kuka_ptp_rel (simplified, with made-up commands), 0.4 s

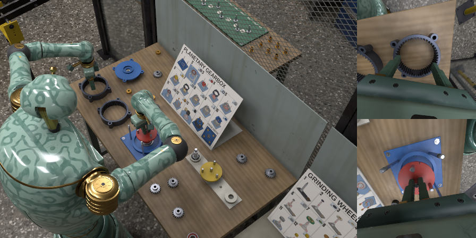R joints 84 4 -94 85 110 -102 29, 437 46 100, 1 0 -100, -99 10 -1, 11. L joints 84 74 -99 91 110 -83 13, 435 480 72, -1 0 -100, 48 88 0, 80. Torso joints 351. Base. Camera -122 -803 1511, 40 45 -80, 75 -66 0

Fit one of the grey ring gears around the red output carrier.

R: PTP_REL {A1 -2.82, A2 -0.82, A3 -0.85, A4 -2.16, A5 -3.44, A6 2.07, A7 -1.71}
R: GRIP(0.0)
L: PTP_REL {A1 -0.02, A2 -0.04, A3 0.00, A4 -0.07, A5 0.01, A6 0.01, A7 -0.04}
